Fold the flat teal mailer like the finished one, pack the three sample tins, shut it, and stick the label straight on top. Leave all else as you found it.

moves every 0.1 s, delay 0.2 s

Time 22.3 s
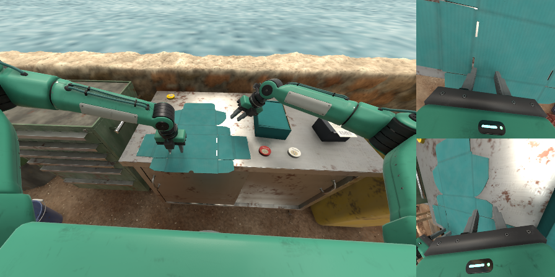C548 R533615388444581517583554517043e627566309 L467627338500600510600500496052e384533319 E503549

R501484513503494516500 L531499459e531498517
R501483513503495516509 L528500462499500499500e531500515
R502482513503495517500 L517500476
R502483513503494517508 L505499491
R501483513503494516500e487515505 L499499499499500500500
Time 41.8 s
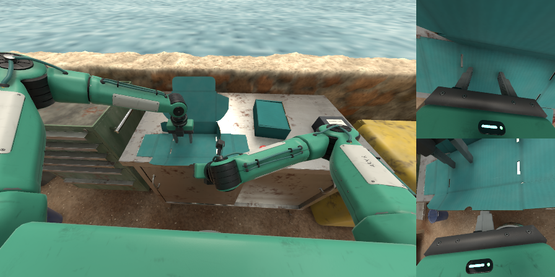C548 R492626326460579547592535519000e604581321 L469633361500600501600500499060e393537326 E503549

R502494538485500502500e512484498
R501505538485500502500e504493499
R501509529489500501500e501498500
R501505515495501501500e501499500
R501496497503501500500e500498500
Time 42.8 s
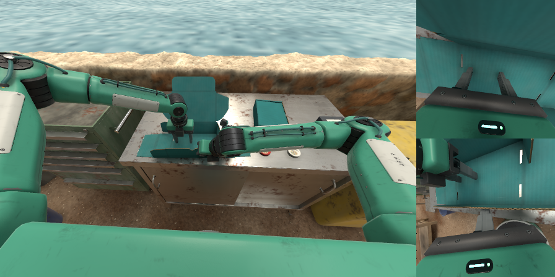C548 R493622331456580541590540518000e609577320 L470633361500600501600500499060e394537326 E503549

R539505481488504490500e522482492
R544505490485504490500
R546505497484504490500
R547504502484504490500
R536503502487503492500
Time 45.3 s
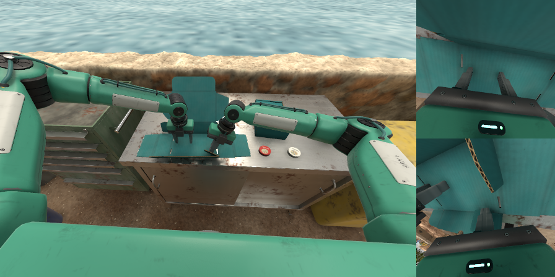C548 R507627346462592486593537495000e613573318 L470633361500600500600500499060e394537326 E503549

R530493492511496495500
R520492490508491498500
R511492492506487499500e511492493
R505492494506484500510
R502492496505483500507
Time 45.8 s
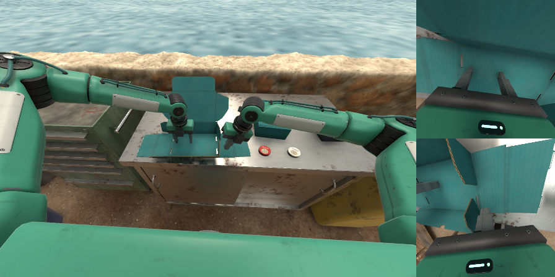C548 R521622344469595500594531513000e624567311 L469633361500600501600500499060e393537326 E503549

R502491496505483500500
R501491497505484500506
R501491497505484500513
R500491497506483500500
R499490497506483499508
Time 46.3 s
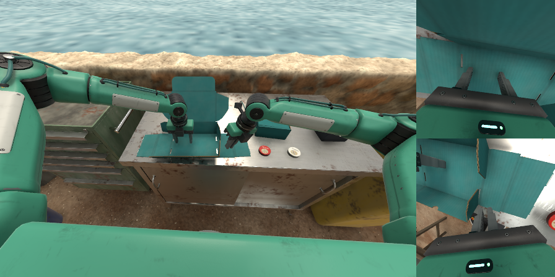C548 R522618342469595500584528546017e626565310 L469633361500600501600500499060e393537326 E503549

R497490497505483499500
R494490498505483500509e496493504
R492490499505484500500
R489490499505484500510
R485491499506483500500
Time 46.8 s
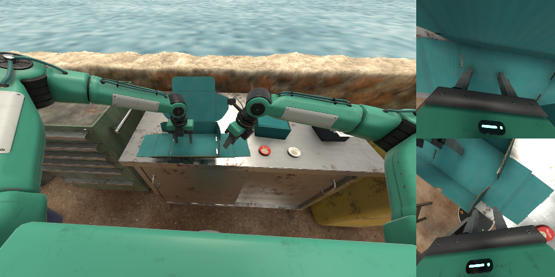C548 R520612341469595500565521573034e625561312 L469633361500600501600500499060e393537326 E503549

R481493498506483500512
R477496498505484500500
R473499498505484500514
R472502498506483500500
R472504497506483500513
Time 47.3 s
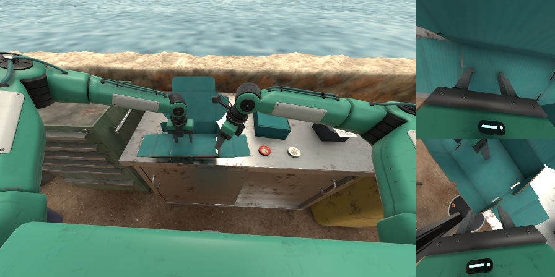C548 R509609341469595500538513592070e616561318 L470633361500600500600500499060e393537326 E503549

R475506496505484500500e477502512
R479508496505484500505e483500509
R486511497506484500500e487503506
R492514498505486500500e492508503
R497525499502492500500
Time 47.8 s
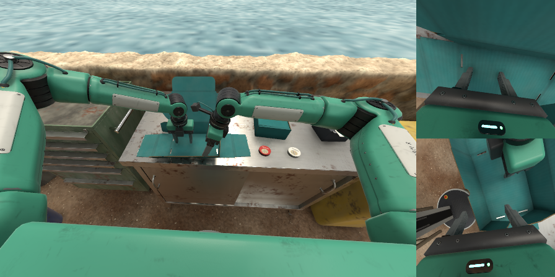C548 R497613339469595500507502600088e605562324 L470632361500600501600500499060e394537326 E503549

R499533500
R500524499
R500508499501500500500
R500500500
R500499500500500500460
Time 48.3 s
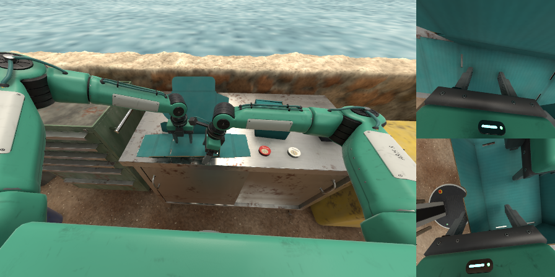C548 R496625339469595500499500600088e604569323 L470633361500600500600500499060e393537326 E503549

R500499500500500500460
R500499500500500500460
R500500500500500500460
R500500500500500500460
hold
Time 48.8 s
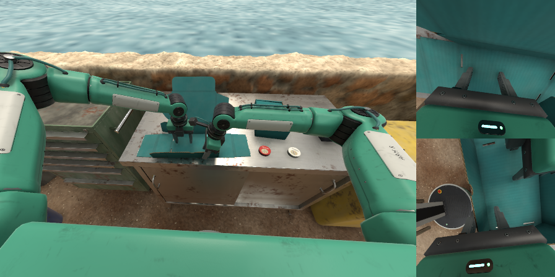C548 R496625339469595500499500600020e604569323 L470633361500600501600500499060e394537326 E503549

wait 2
L498506497
R500503501 L498492495
R500506501 L496474492
L491463484501500499500e482480485
L485465473502500498489e475480479
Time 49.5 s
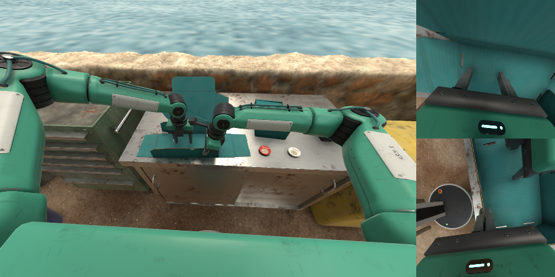C548 R496625339469595499499500600003e604569323 L469630360500600500600500498060e391535324 E503549

L480471467502500498500e467486474
L477476465502500497489e463491470
L475483464503500496500e462497467
L474491463504500495488e460504463
L472505468505500493500
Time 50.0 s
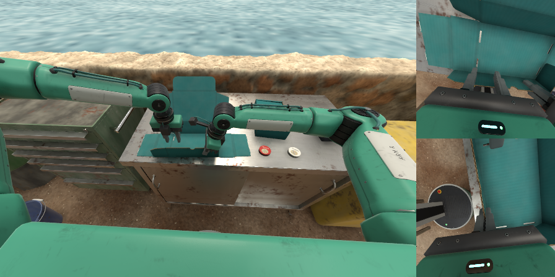C548 R496625339469595500499500600003e605569323 L459613344505600504600495498039e373527308 E503549

L472519476506500492473
L473531486506499492500e463540462
L476535494506499493500e472538467
L486522498e485521481
L496507499
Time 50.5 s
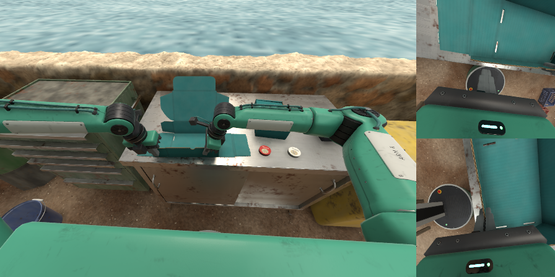C548 R496625339469595500499500600003e605569323 L445622331519597515598482498000e352543286 E503549

L501500500
hold
hold
hold
hold
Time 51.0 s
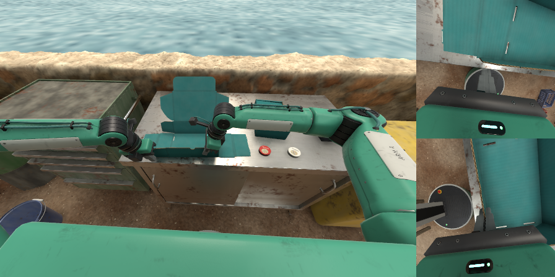C548 R496625339469595500499500600003e605569324 L442626331520596517598480497000e351545285 E503549

L502499500
hold
hold
hold
L500502514498500500500
L501504528496501499500
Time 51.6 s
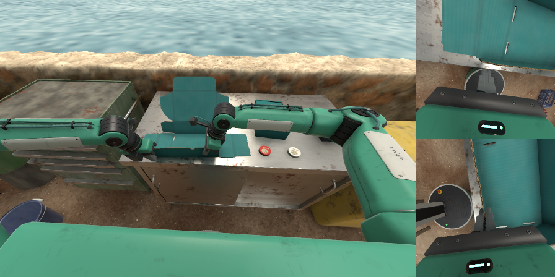C548 R496625339469595500499500600003e605569324 L442626331520596517598480497000e351544285 E503549

L506506535492501497500
L513507534489500495500
L523508528488500493500e524501534
L531508521488500492500e526505534
L534504510488500492500e524508529
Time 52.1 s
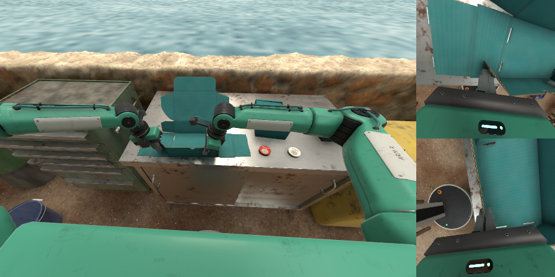C548 R496625339469595500500500600003e605569323 L448630348527596500596473500000e360544299 E503549

L533501498488499492500e517509520
L532498484489499493500e514508515
L529497474490499494500e510507510
L518498480493499497500
L503499496499500499500
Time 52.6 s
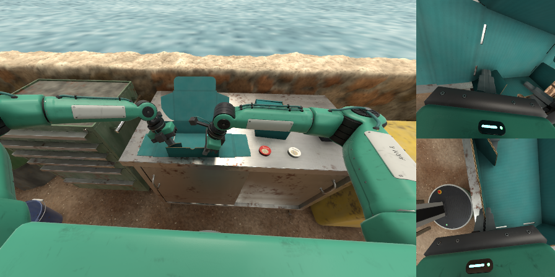C548 R496625339469595500500500600003e605568323 L465630344540589480592461509000e369548310 E503549

L486500514506501502500
L471501525511501505500
L464500518513500507500
L463497506514500508500e482490479
L468494510514500506500e485490481
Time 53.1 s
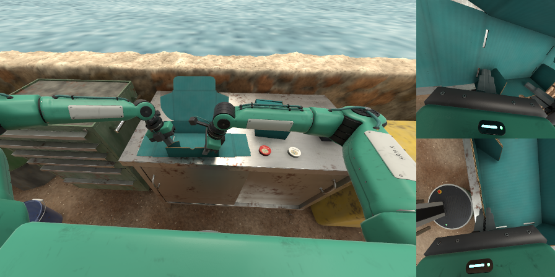C548 R496625339469595500499500600003e605568323 L456630350535593490594465504000e365546305 E503549

L475492522513500504500
L480488534511500503500
L482482542510499503500
L483477544510499504500e504492504
L487476543511499504500e506490506
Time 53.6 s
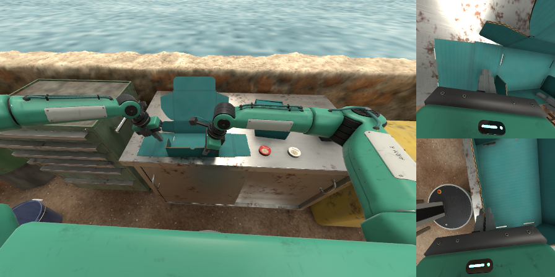C548 R496625339469595500499500600003e605569323 L442625364527595513596473497000e360543299 E503549

L497483545512499504500e513492514
L507495545513499504500e519497521
L513509532511499503500e518502520
L514517512508500502500e514503515
L505511486503500501500e499501499
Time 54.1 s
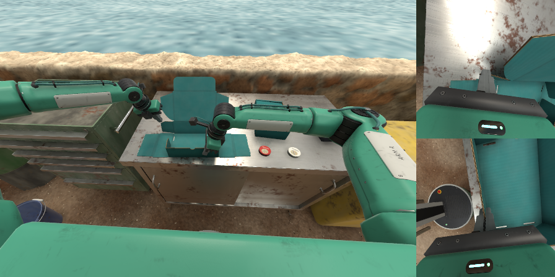C548 R496625339469595500499500600003e604569323 L441620387520592533598481494000e367541306 E503549

L497503465499500500500
L502507455496501497500
L516513455495502494500
L532514465497503492500
L544515478501503492500e511508514
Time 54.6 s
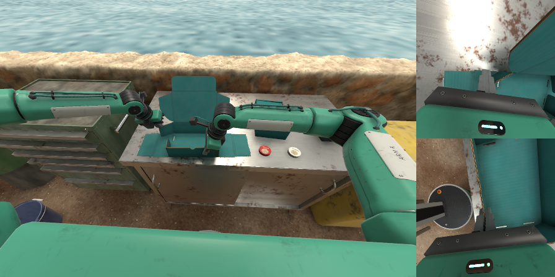C548 R496625339469595500500499600003e605569324 L444625371524592531597477493000e362543301 E503549

L548516498504503493500e521508525
L545508515507503493500e523510526
L527502513505502495500
L506499501
L483497489497499502500
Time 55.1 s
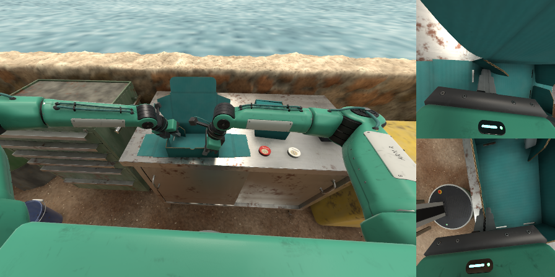C548 R496625339469595500500500600003e604569323 L465630370537586536593465486000e369547309 E503549

L466495482493498506500
L459493492491498506500
L457491505490499504500
L454495503489500499500e483499478
L453501494489501494500
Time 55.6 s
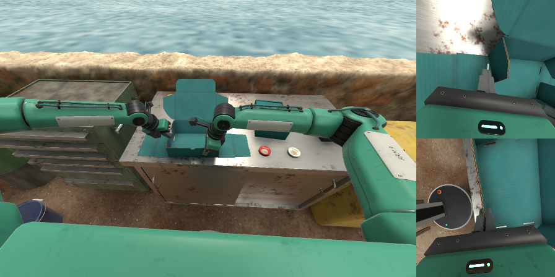C548 R496625339469595500500500600003e605569323 L448627367531592526595470492000e361545301 E503549

L452503489489501493500
L452503488489501493500
L453504488489501492500
L457503490489501493500e490506482
L474502493493501496500
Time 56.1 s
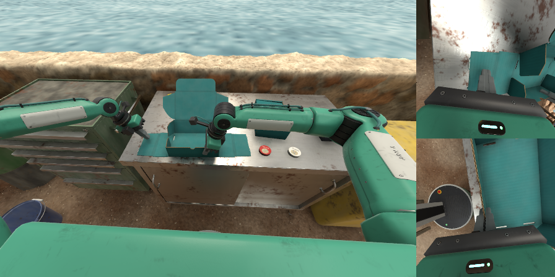C548 R496625339469595500500500600003e605568323 L421628362544590506590456498000e350550284 E503549

hold
hold
L501499500
R501505499500500501500 L501499500
R502501499500500504500 L503498500
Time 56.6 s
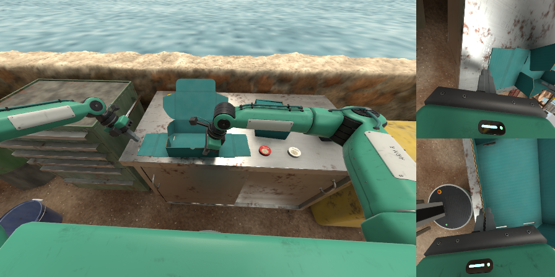C548 R496625339469595500500500600003e605569323 L415629360547588500588453500000e349551282 E503549

R503496499500500507500 L505497500
R503494499500499509500
R503495498500500507500 L503498499
R502497497500500504500 L506500498
L510502499
